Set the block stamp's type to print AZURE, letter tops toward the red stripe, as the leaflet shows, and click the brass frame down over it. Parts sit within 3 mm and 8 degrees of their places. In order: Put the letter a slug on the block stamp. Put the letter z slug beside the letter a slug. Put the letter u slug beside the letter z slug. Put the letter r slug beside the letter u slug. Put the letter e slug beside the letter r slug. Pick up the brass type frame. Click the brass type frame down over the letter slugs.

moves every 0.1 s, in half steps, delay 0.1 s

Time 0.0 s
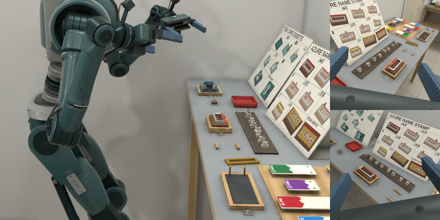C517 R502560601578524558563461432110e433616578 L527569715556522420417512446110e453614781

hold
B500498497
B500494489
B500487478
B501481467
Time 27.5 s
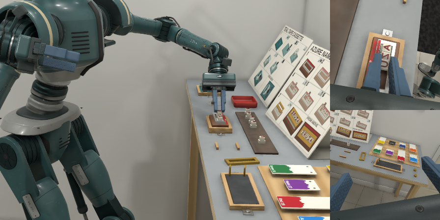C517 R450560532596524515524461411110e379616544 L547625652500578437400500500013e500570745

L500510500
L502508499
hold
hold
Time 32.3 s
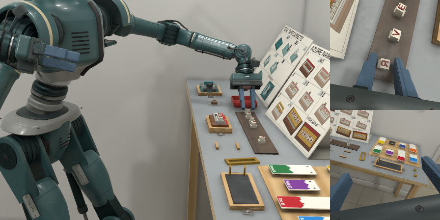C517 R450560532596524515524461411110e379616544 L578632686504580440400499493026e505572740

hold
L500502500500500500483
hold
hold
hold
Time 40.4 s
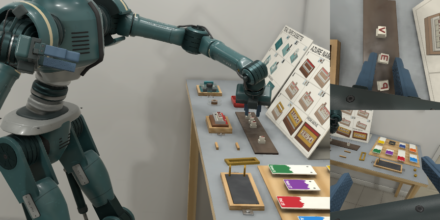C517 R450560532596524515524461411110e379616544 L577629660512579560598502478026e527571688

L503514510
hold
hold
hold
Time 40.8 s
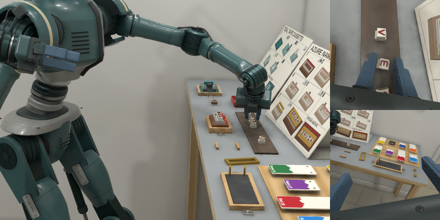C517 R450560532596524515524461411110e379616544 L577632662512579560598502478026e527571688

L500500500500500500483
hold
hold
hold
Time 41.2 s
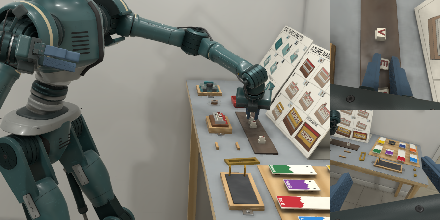C517 R450560532596524515524461411110e379616544 L577632662512579560598502478014e527571688

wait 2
L500490500500502500500
L497480500500508500500
L494466502499524498500
L491460502498544501500
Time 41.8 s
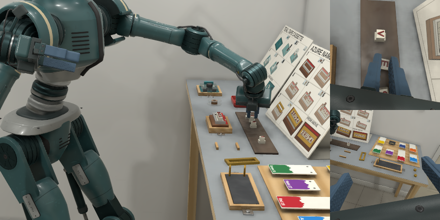C517 R450560532596524515524461411110e379616544 L577630662514579560597501476013e527570690

L490460503498562501500
L487466499498574501500
L484472499500578500500
L480476497500580500500
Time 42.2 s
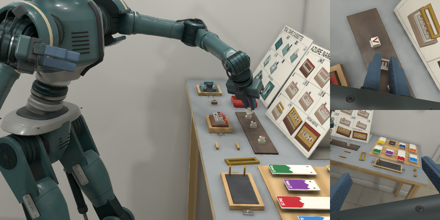C517 R450560532596524515524461411110e379616544 L575621662540580546574501433013e525564709

L476482498500580500500
L473484497498582501500
L468488497500582503500e454480589
L465490496500582500500e447480586
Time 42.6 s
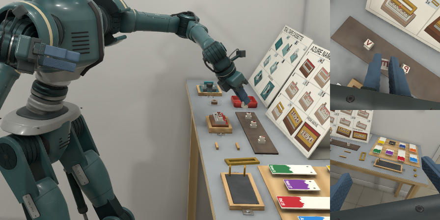C517 R450560532596524515524461411110e379616544 L570617662558580516525501403013e517560727

L465492496500580500500e442482583
L465494496498580501500e439484575
L463498497498582501500
L462500496498582501500
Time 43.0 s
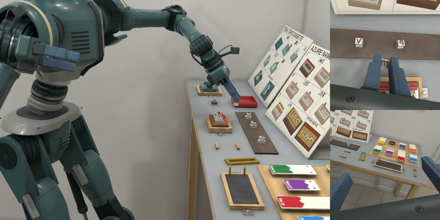C517 R450560532596524515524461411110e379616544 L563616661558580486475501403013e508557739

L463502497500578500500
L466502498500576500500
L469506498500574500500
L472506499499572498500
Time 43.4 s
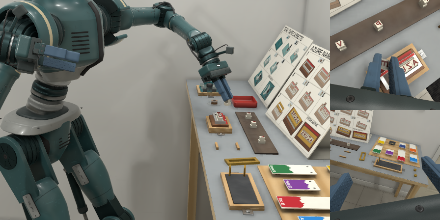C517 R450560532596524515524461411110e379616544 L555616661541581457427500431013e498556749

L474510499500572500500
L476512501500574500500
L479510498497566500500
L484508499497548500500
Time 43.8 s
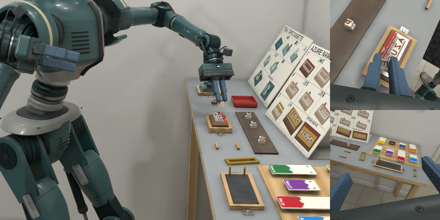C517 R450560532596524515524461411110e379616544 L549619661510580441402500482013e497556749

L492506499497528500500
L494504499500512500500
hold
hold
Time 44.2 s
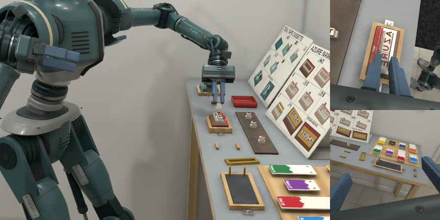C517 R450560532596524515524461411110e379616544 L548620661500580439400499500013e499557748

hold
L502504499
L502510499
L502518499
L500522497
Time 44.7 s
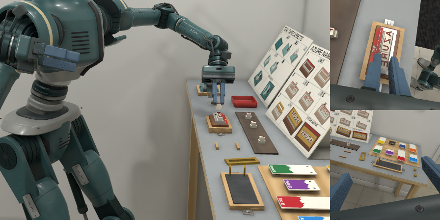C517 R450560532596524515524461411110e379616544 L548620660500580439400499500013e499557748

L499520496
L499518498
L500516500
L500514500
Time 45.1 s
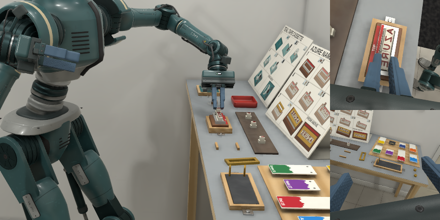C517 R450560532596524515524461411110e379616544 L547625660500580440400499500013e500558747

L500510500
L500508500
hold
hold
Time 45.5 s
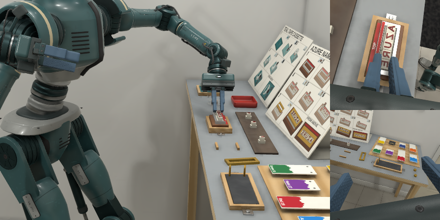C517 R450560532596524515524461411110e379616544 L548627660500580439400500500013e500559747

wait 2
L500500500500502500513
hold
L500500500500500500500
hold
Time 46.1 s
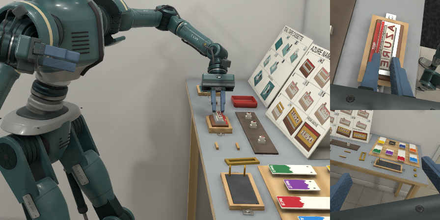C517 R450560532596524515524461411110e379616544 L548627660499580439400500501022e500559747

L500500500
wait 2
L500490497500500500540
L501478492500500500540
L503458473500498500540
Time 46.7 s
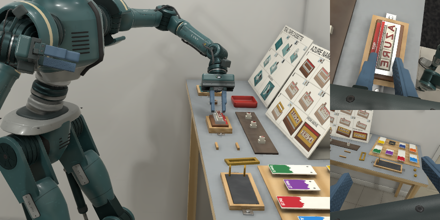C517 R450560532596524515524461411110e379616544 L548626660499580439400499500028e500559747

L504446452500496500540e521486485
L507444425498494501540e538484467
L508454407497494500540
L509470394497494500540
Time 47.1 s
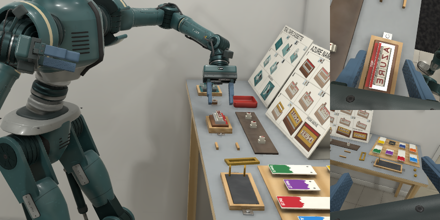C517 R450560532596524515524461411110e379616544 L549615648501579439400499497068e507556741

L510482386497494500533
L511494383497492500500
L511502383497492500500
L509510384497494500500e550500406
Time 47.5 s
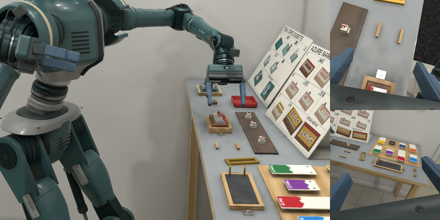C517 R450560532596524515524461411110e379616545 L551612624504578438400499492104e519556724

L510516386497494500500e546500397
L513522386499494498500
L512528389499492498500
L512536394497492500500
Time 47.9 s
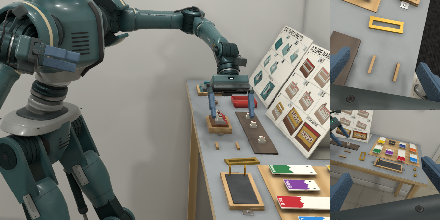C517 R450560532596524515524461411110e379616544 L553615603507578437401499488106e526556708

L510540406496492498500
L509536431
L507528455499496498500
L506516481
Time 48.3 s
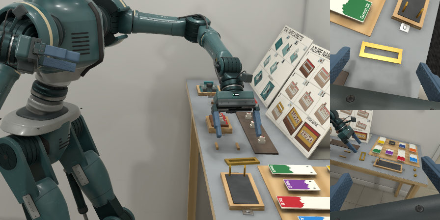C517 R450560532596524515524461411110e379616544 L554622583510576436401500484106e529561689

hold
hold
hold
hold
L502510496
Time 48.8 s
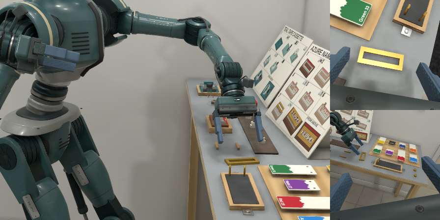C517 R450560532596524515524461411110e379616544 L555624581511576436401500483106e528562686

L504522492
L505536486
L505544484500498500500
L504540482
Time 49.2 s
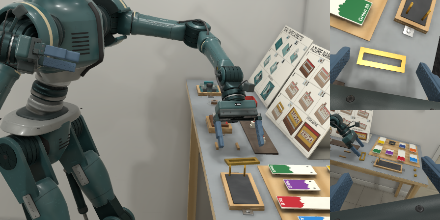C517 R450560532596524515524461411110e379616544 L556630579511576436401500483106e528566682

L504532485
L503520490
L501514494
hold
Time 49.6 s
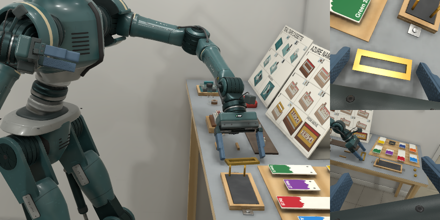C517 R450560532596524515524461411110e379616544 L556636576511576436402500482106e527570679

hold
hold
L500500500
L500502500499500498473
hold
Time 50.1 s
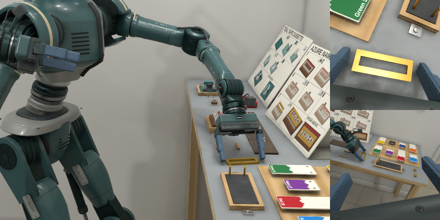C517 R450560532596524515524461411110e379616544 L556636576512576436402500482106e527570679

L500502500500500500500
hold
hold
L500500500
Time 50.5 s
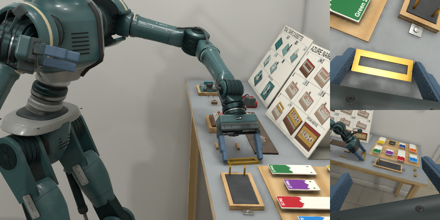C517 R450560532596524515524461411110e379616544 L556636576512576436402501482091e527570679

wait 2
L500490503
L498478507
L496454518500498500500
L492436533500496500500
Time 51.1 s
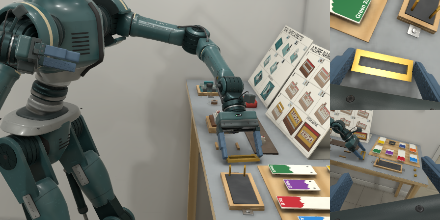C517 R450560532596524515524461411110e379616544 L556632578512576436402500482091e528567682

L489428556500484500500
L484434576501470502500
L481446596501456502500
L480458607501448502500
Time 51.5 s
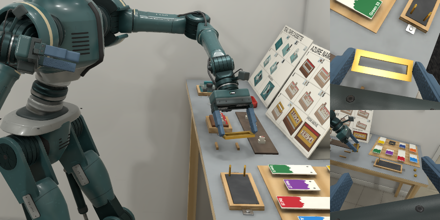C517 R450560532596524515524461411110e379616544 L554619590522576439406501467091e529558693

L479470613501442502500e483482585
L480478614500440500500
L479490617500440500500
L477500621500440500500
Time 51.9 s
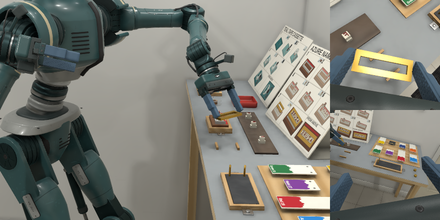C517 R450560532596524515524461411110e379616544 L549613613544576452426501432091e525554711

L477508621503436500500e476512552
L476516619503432500500e481510539
L478528608503428500500e492516516
L481536596502430499500
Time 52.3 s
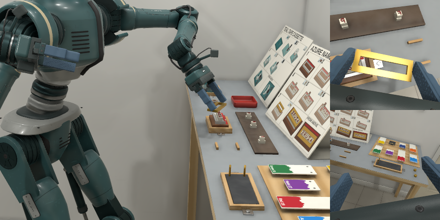C517 R450560533596524515524461411110e379616544 L544615640562576481470501405091e519557724

L487534567502444499500
L492528540502460499500
L496518518
hold
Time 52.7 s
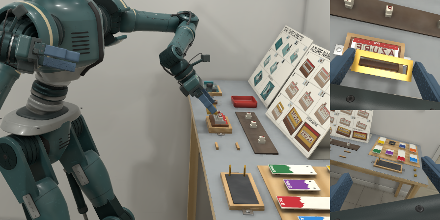C517 R450560532596524515524461411110e379616544 L542620650566575500499501400091e520561722

L498502501500498500500
L500500500
hold
hold
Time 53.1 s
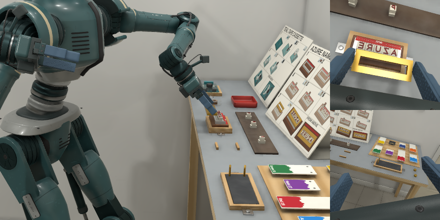C517 R450560532596524515524461411110e379616544 L542621650566575501500501400091e520562721

hold
L507500502
L516502508
L527504513
L533506518
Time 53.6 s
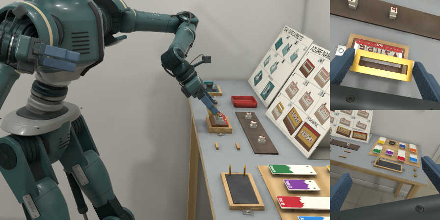C517 R450560532596524515524461411110e379616544 L545621651566575501500501400091e519562723

L531510515
L520516510
L508518504
L503518500
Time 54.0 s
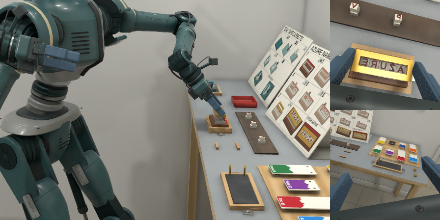C517 R450560532596524515524461411110e379616544 L550624654566575501500501400091e518562725

L500512500
L500508500
hold
hold
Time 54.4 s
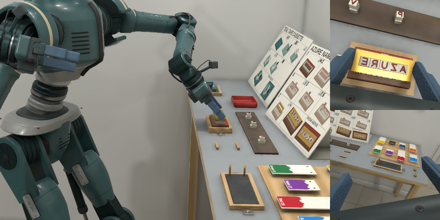C517 R450560532596524515524461411110e379616544 L550626654566575501500501400091e518563725

hold
L500502500
L500506500
L500510500e502498496
L500514500
L500520500
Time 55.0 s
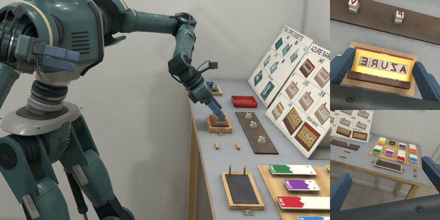C517 R450560532596524515524461411110e379616545 L550626654567575501500501400091e518563725

L500524500
L500528500
L498528501
L498526501
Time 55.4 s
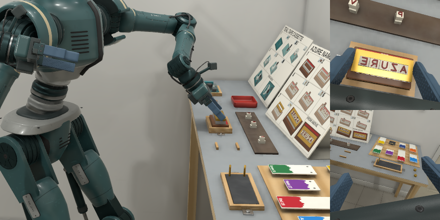C517 R450560533596524515524461411110e379616545 L550627654568574501501501400092e518563724

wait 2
L500520500
L500516500
L500510500
L500504500
L500500500
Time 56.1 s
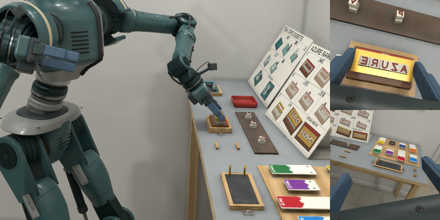C517 R450560532596524515524461411110e379616545 L550627654567574501501501400091e518563725

L500496500
hold
hold
hold
